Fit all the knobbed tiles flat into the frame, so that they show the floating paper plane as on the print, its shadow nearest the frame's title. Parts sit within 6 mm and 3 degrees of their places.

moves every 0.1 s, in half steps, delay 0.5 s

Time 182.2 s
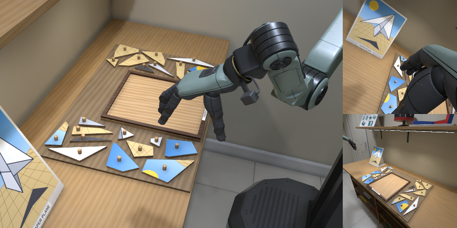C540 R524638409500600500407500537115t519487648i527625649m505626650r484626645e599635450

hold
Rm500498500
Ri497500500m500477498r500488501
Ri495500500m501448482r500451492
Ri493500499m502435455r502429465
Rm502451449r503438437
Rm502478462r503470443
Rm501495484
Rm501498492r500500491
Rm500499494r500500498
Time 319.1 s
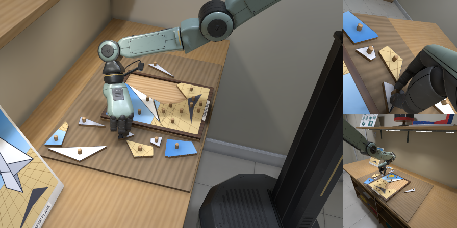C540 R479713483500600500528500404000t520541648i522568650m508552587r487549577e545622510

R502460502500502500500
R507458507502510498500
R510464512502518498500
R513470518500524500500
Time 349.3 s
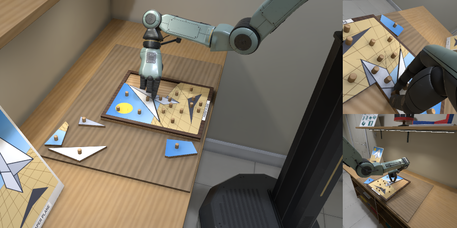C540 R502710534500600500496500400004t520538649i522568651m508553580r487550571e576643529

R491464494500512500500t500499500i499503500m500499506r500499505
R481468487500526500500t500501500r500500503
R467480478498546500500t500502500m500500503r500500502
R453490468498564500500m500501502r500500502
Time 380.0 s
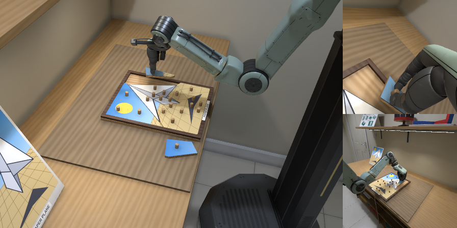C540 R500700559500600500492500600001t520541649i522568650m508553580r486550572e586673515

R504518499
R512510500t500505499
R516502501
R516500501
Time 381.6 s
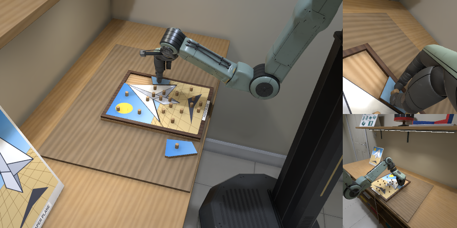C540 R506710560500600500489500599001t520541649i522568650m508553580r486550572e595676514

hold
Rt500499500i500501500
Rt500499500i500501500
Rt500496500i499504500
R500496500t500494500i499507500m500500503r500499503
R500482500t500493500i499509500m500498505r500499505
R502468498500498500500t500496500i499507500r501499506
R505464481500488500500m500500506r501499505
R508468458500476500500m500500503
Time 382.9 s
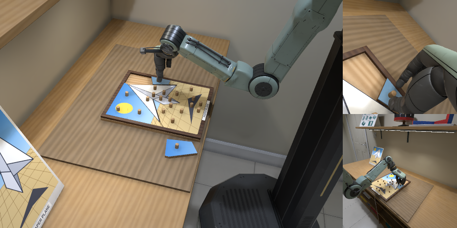C540 R507705559500600500487500599013t520533649i521579650m508552585r486549577e595676514

R521502384498432498500
R521502384498432498500
R523502384498434500500
R523502384498434500500
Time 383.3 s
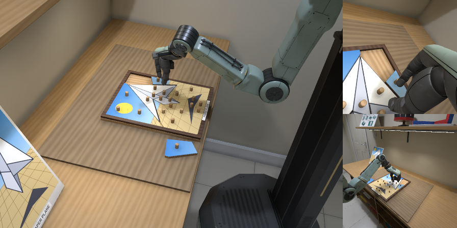C540 R510701541500600501452499588014t520532649i520580650m508552589r487548579e609679509

R523500384496432499500
R523500384496432499500
R523504384496432501500
R522506386496436501500
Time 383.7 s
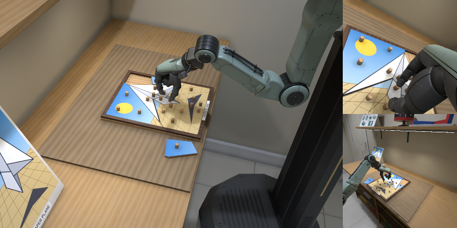C540 R515701515500600501415500553014t520532649i520580650m508552589r487548580e623679509

R517506405498446498500
R513506428498460498500
R507504462496478499500
hold
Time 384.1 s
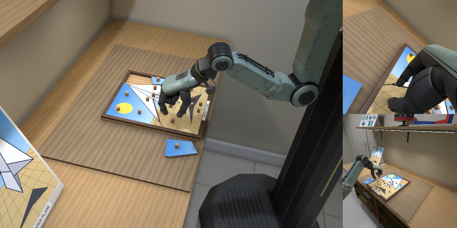C540 R520701489500600501400500504014t520532649i520580650m508552589r487548580e627679511

hold
hold
R498526500500500500500t500503500i500497500
R496548501t500507500i501494500
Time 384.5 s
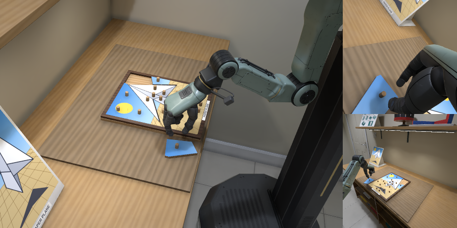C540 R524702471500600501405500469014t520532649i520580650m508552589r487548580e626679511

R498548500
R498534500t500506500i501494500
R500520500t500506500i501494500
R500510500t499506500i500494500
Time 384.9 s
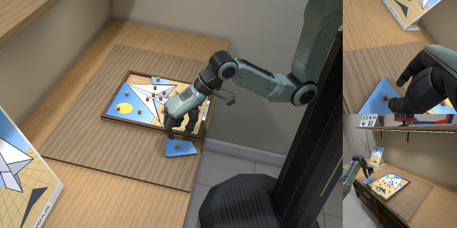C540 R524703471500600500405500467014t520532649i520580650m508552589r487548580e626679511

Rt499506500i500494500
Rt500503499i500497499
Rt501506498i501494498m500500497r500500497
Rt501506497m500499496r500500496
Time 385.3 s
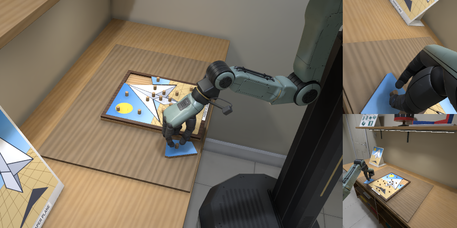C540 R523712471500600500405500467004t520540649i521573651m508552589r487548580e629679512

Rt501509498i501492498
Rm500500496r500500496
hold
Rm500500497r500500497
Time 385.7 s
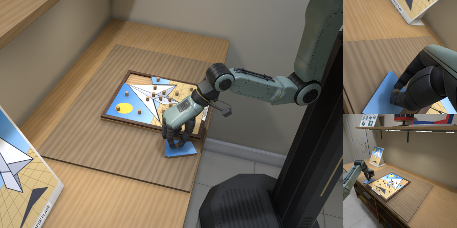C540 R523713471500600500405500467000t519542649i521570651m508552589r487548579e629679512

R500496500m500500497r500501498
R500478500
R498460502
R491452520m500501499r499501499
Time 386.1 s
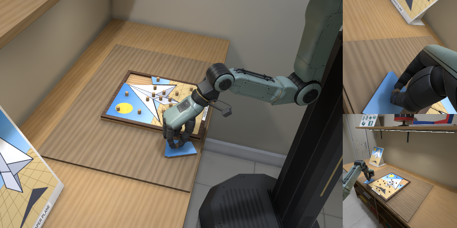C540 R523713471500600500405500467000t519543649i521570651m508552584r487548575e629679512

R481452542500502500500
R468462571500504500500
R459476595500506500500
R452486606500506500500
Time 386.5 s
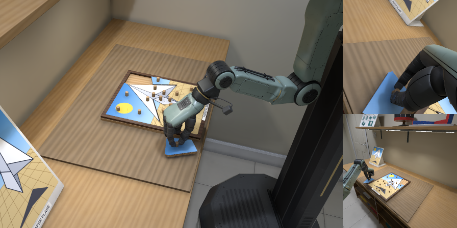C540 R523709471500600500405500467000t519543650i521570651m508552581r487549572e628679512

R451496609502506500500
R449500611502506500500
R450500613502506500500
R450498615502506500500
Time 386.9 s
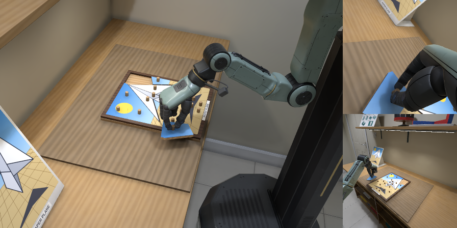C540 R517700486500600499405499470000t519543650i521570651m508553580r486550572e622679509

R450498615502508500500
R450500615502508502500
R450500615502506502500
R448500615502506500500
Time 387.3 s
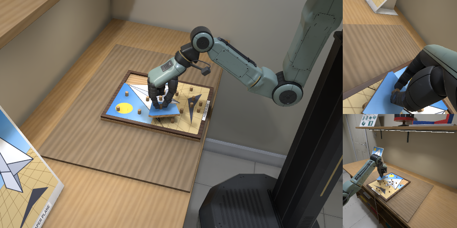C540 R506700511500600499403500474000t519543650i521570651m508553580r486550572e611679510

R448498613502506500500
R457498599502506502500
R467498575502506502500
R480500544
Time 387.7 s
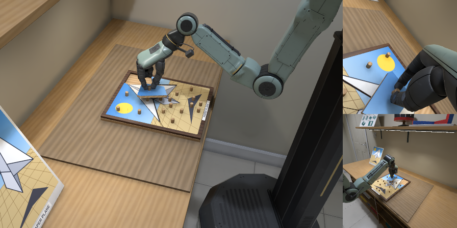C540 R495700537500600499402500479000t519543650i521570651m508553580r486550572e597676518

hold
R500500498
hold
hold
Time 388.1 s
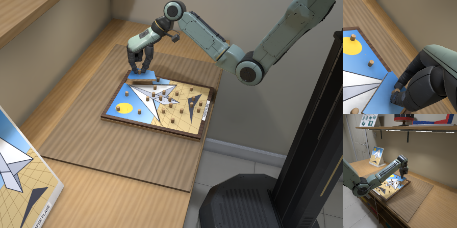C540 R486700559500600499401500483000t519543650i521570651m508553580r486550572e585671529

hold
R500512500
R500526500500502500500
R500532500
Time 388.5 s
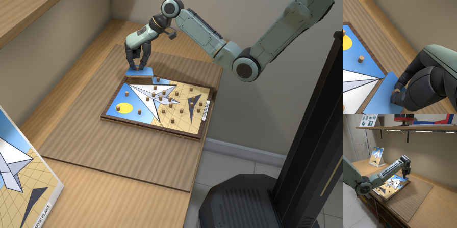C540 R485700561500600500401500484000t519543650i521570651m508553580r486550572e584670530

R500528500
R500516500
hold
hold
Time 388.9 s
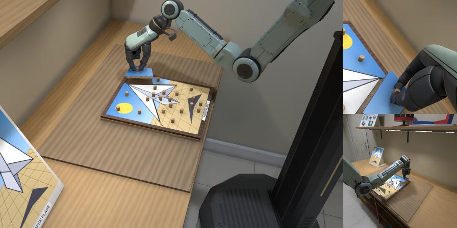C540 R485702561500600500401500484000t519543650i521570651m508553580r486550572e585671529

hold
R500500500
R498502502
hold
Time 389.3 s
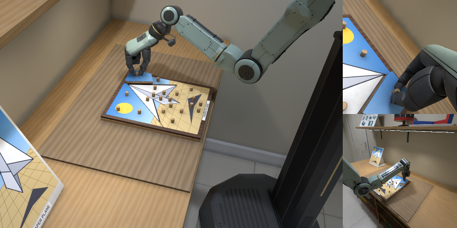C540 R485707561500600500401500484000t519543650i521570651m508553580r486550572e586671529

R500502500
R500508500
R500514500
R500514500
R500510498
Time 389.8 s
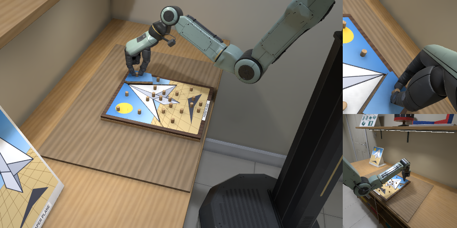C540 R484707561500600500401500484000t519543650i521570651m508553580r486550572e585671529

R500506498
R500504500
hold
hold
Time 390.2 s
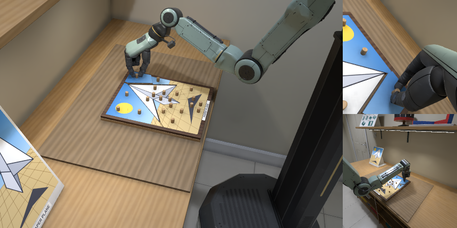C540 R484709561500600500401500484000t519543650i521570651m508553580r486550572e586671529

Rt501504499i501496499
Rt500499500i500499500
R502500500i500501500
Rt500499500
R500500500t500499500i500501500
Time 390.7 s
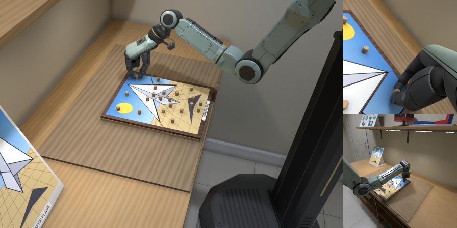C540 R484710561500600500401500484000t519543650i521570651m508553580r486550572e586671528

Ri500501500
Rt500495500i499505500
R500496500t500493499i499507499m500500503r500499504
R500482500t500491499i499508499m500501504r500499506
R504466499t500494499m499502505r501499506
R520454500t500497500m499501504r501499504
R543446500
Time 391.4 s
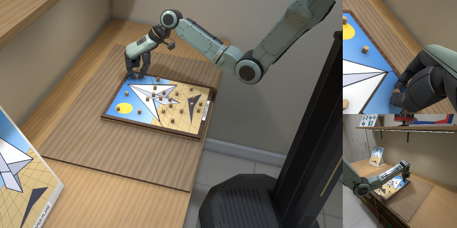C540 R484710561500600500401500484003t519540650i521572651m508553580r486550572e586671528

R577440500500502500500m500500502r500500502
R608436500498504498500i500499500m500500502
R620434498498506498500m500499502
R620440498
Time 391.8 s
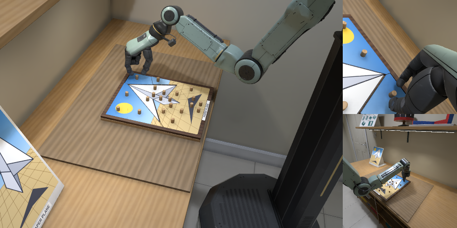C540 R486703561500600501401500484016t519532649i520580650m508554585r487549578e586671529

R618464499499504496500m500499501
R618490501499504496500m500499501
R618502501499504496500
R616502499499504496500
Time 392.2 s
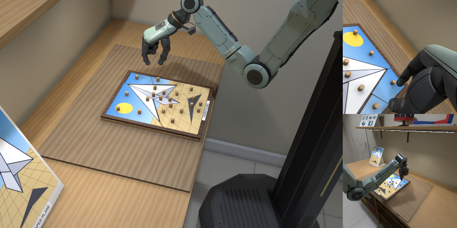C540 R507689561499600500401499488016t519532649i520580650m508554588r487549580e597675525

R597502498500504498500
R571502499
R536502499
R510502500
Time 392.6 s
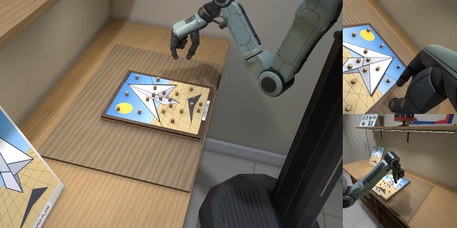C540 R534684561499600501400499491015t519532649i520580650m508552589r487549580e611678518

hold
hold
hold
hold
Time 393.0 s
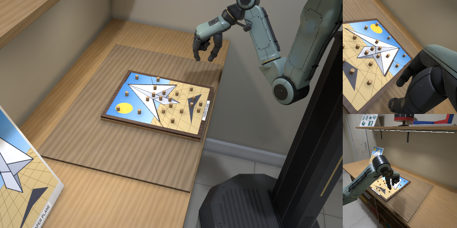C540 R549684560499600501400499493015t519532649i520580650m508552589r487549580e619679511

hold
hold
hold
hold
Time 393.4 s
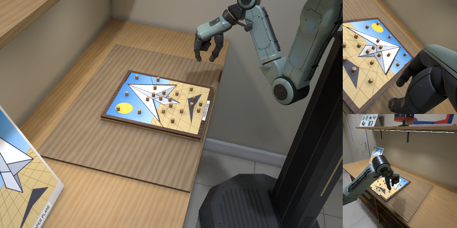C540 R550685561500600501400500493015t519532649i520580650m508552589r487549580e618679511

hold
hold
hold
hold
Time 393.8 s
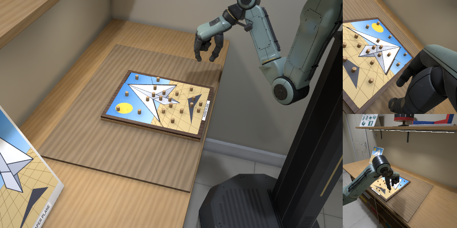C540 R549685561500600501400500493015t519532649i520580650m508552589r487549580e618679511

hold
hold
hold
hold
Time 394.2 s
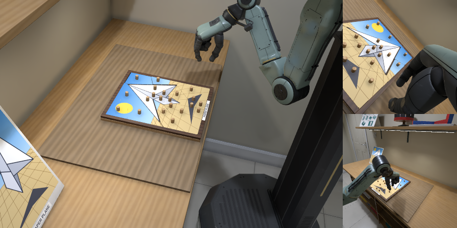C540 R550685561500600501400500493015t519532649i520580650m508552589r487549580e618679511

done
